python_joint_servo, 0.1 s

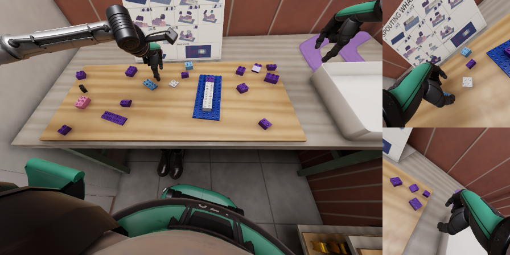R joints 64 40 -30 92 47 -86 17, 629 -254 161, 1 0 -100, 99 15 1, 32, tips 15 14 124, 15 79 125, 6 43 74, -10 40 66, -21 39 60. L joints 99 69 -95 118 53 -69 69, 529 263 79, 0 0 -100, -98 -21 0, 32, tips 15 -15 124, 15 -79 125, 6 -44 74, -10 -40 66, -22 -39 60. Torso joints 211. Base. Camera 140 19 421, 46 16 -87, 25 -97 -4
right.servo_j([1.120, 0.696, -0.523, 1.602, 0.826, -1.508, 0.288])
right.gripper.move(0.032)
right.move_thumb(0.015, 0.014, 0.124)
right.move_index(0.015, 0.079, 0.125)
right.move_middle(0.006, 0.043, 0.074)
right.move_ring(-0.010, 0.040, 0.066)
right.move_little(-0.021, 0.039, 0.060)
left.servo_j([1.732, 1.208, -1.661, 2.066, 0.924, -1.211, 1.209])
left.gripper.move(0.032)
left.move_thumb(0.015, -0.015, 0.124)
left.move_index(0.015, -0.079, 0.125)
left.move_middle(0.006, -0.044, 0.074)
left.move_ring(-0.010, -0.040, 0.066)
left.move_little(-0.022, -0.039, 0.060)
torso.move(0.211)
base.move(0.000, 0.000, 0.000)

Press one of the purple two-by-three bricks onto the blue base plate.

right.move_thumb(0.015, 0.015, 0.124)
right.move_middle(0.006, 0.044, 0.074)
right.move_ring(-0.010, 0.040, 0.065)
left.servo_j([1.723, 1.192, -1.651, 2.028, 0.898, -1.295, 1.332])
left.move_thumb(0.015, -0.014, 0.124)
left.move_index(0.015, -0.080, 0.125)
left.move_little(-0.021, -0.039, 0.060)
